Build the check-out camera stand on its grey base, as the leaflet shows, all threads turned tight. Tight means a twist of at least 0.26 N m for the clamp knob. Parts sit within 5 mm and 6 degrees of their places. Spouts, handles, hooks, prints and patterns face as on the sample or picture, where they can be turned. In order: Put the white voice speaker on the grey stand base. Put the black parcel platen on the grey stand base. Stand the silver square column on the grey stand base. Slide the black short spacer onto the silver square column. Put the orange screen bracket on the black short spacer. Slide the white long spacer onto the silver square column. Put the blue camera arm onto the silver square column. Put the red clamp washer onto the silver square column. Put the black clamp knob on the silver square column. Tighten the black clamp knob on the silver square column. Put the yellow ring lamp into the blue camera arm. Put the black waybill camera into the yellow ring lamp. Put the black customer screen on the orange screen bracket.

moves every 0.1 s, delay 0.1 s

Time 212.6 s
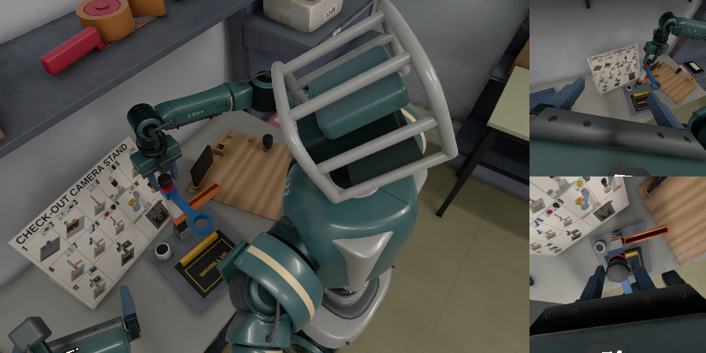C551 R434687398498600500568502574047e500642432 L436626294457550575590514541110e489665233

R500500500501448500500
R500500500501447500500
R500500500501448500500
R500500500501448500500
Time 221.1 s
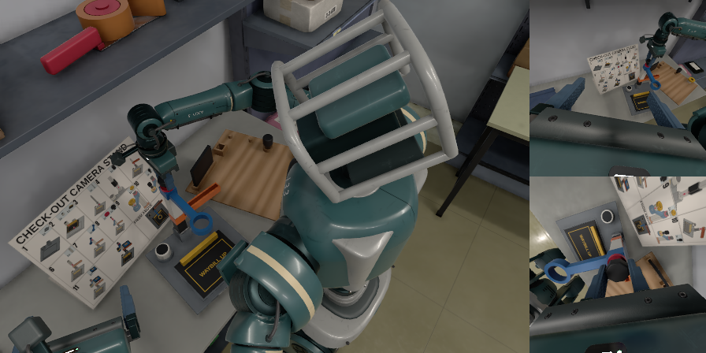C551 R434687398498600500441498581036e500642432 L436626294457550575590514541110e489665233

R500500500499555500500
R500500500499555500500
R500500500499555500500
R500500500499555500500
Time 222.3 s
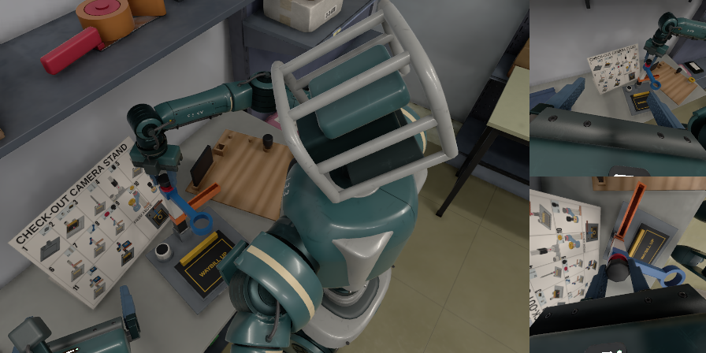C551 R434687398498600500597502474036e500642432 L436626294457550575590514541110e489665233

R500500501500518500500
hold
hold
R501500500500500500511
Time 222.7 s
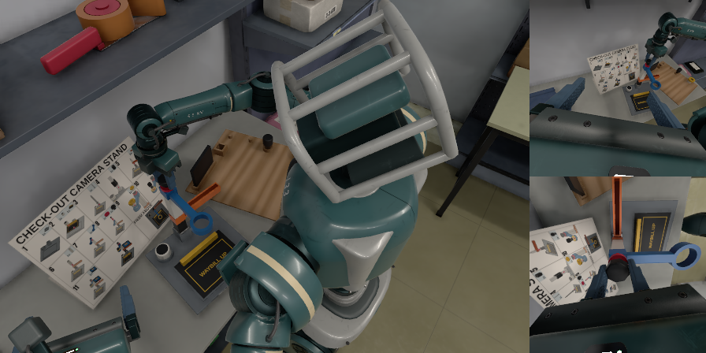C551 R434687398498600499584502446036e500642432 L436626294457550575590514541110e489665233

hold
hold
R500500500
R500500500501496500500
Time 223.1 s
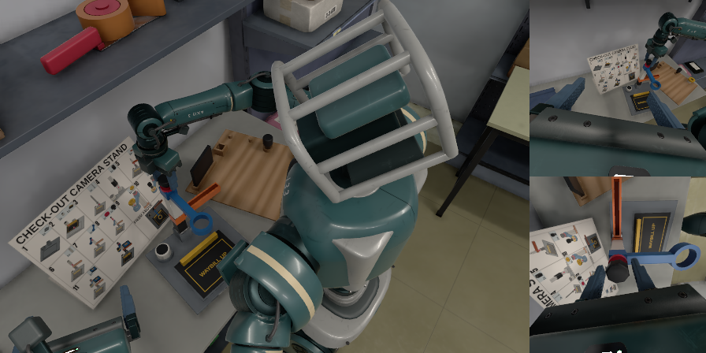C551 R434687398498600499584501446047e500642433 L436626294457550575590514541110e489665233

R500500500501478500500
R500500500500459500500
R500500500500450500500
R500500500501448500500
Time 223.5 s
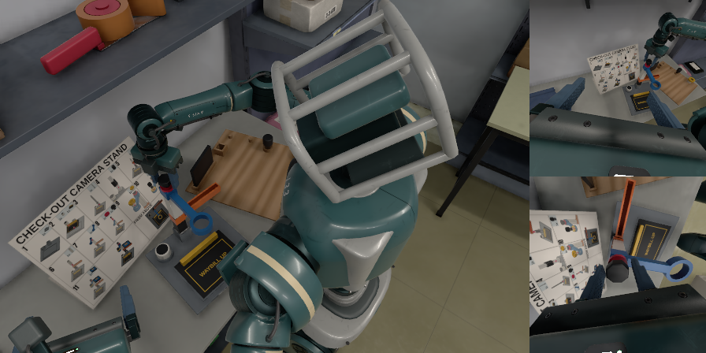C551 R434687398498600500597502475047e500642432 L436626294457550575590514541110e489665233

R500500500501447500500
R499500500501447500500
R499500500501448501500
R500500500501447500500
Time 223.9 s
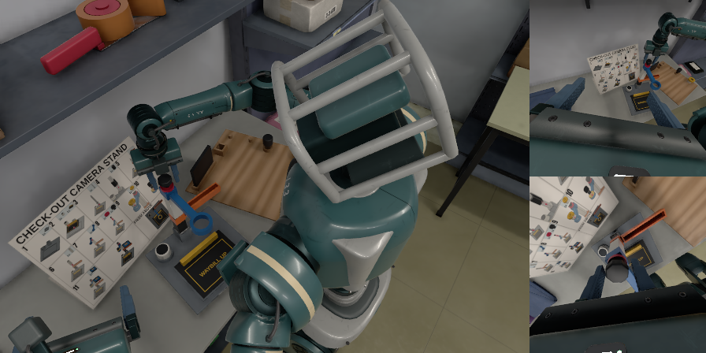C551 R434687398498600500581502558047e500641432 L436626294457550575590514541110e489665233

R500500500501447500500e500503500
R500500500501448500500
R500500500500448500500
R500500500501448500500
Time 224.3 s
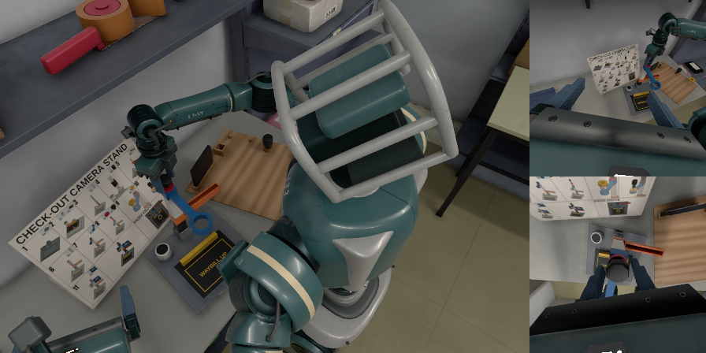C551 R434687398498600500516500599047e500642432 L436626294457550575590514541110e490665233

R500500500501447500500
R500500500501448500500
R500500500501448500500
R500500500501448500500
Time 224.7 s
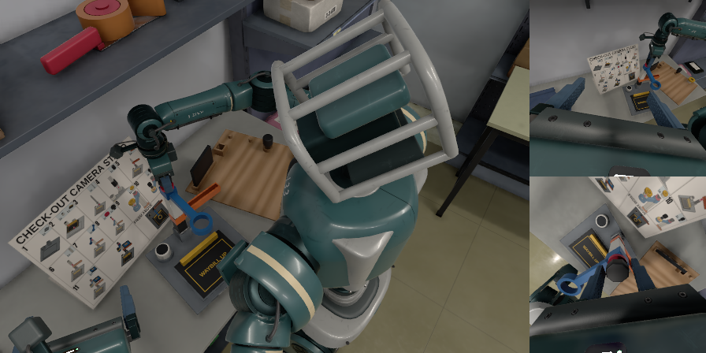C551 R434687398497600500442498581047e500641432 L436626294457550575590514541110e490665233

R500500500500447500500
R500500500501447500500
R500500500501448500500
R500500500501451500500
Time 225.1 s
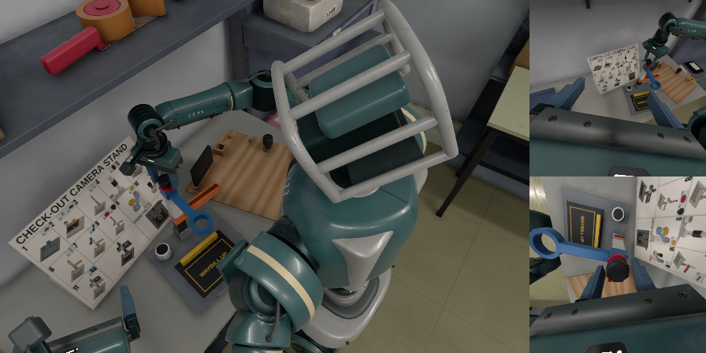C551 R434687398497600500403497525047e500641433 L436626294457550575590514541110e490665233

R500500500501469500500
hold
hold
R500500500500500499478
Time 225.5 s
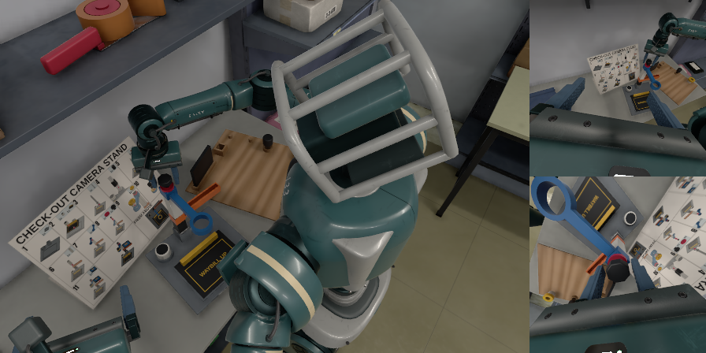C551 R434687398497600500402497479047e500641433 L436626294457550575590514541110e490665233

hold
hold
hold
R500500500500504500500
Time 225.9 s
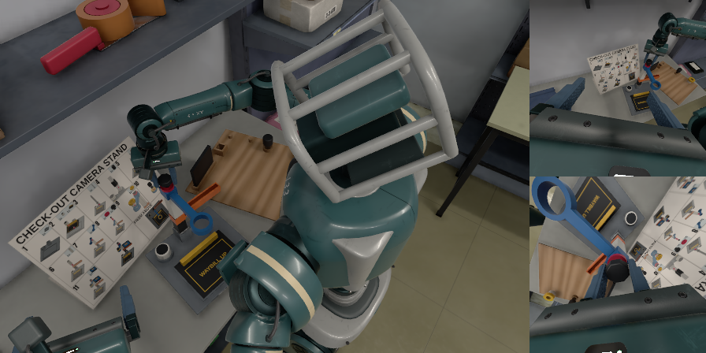C551 R434687398498600500402498478036e500641432 L436626294457550575590514541110e490665233

R500500500499523500500
R500500500499544501500
R500500500499553501500
R500500500499555500500e500504500
